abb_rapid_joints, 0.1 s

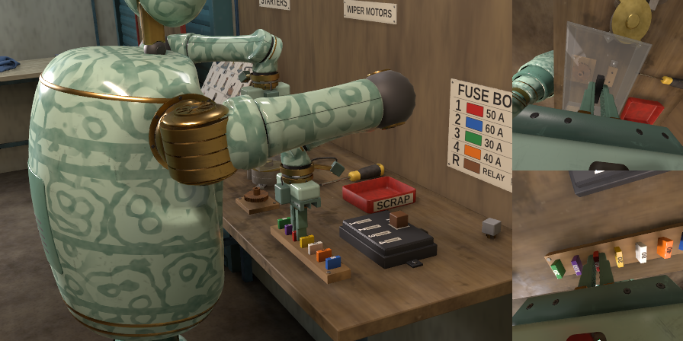R joints 104 3 -114 109 -114 78 -98, 348 28 883, 0 0 -100, 0 -100 0, 8. L joints 112 69 -99 121 133 -111 -3, 409 319 1019, 0 0 -100, 100 0 0, 11. Torso joints 311. Base. Camera -183 -1094 1444, 35 88 -32, 92 -38 -5
T_ROB_R: MoveAbsJ [104.0,3.5,-113.9,108.6,-114.1,77.8,-97.7], vmax, fine, tool0;
T_ROB_R: g_MoveTo 7.9;
T_ROB_L: MoveAbsJ [112.1,69.2,-98.9,120.7,132.5,-111.4,-2.7], vmax, fine, tool0;
T_ROB_L: g_MoveTo 11.2;
Set_torso [310.9];
Set_base [0.0,0.0,0.0];

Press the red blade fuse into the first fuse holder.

T_ROB_R: g_MoveTo 0.0;
T_ROB_L: MoveAbsJ [112.2,69.2,-98.9,120.7,132.6,-111.5,-2.7], vmax, fine, tool0;
T_ROB_L: g_MoveTo 0.0;
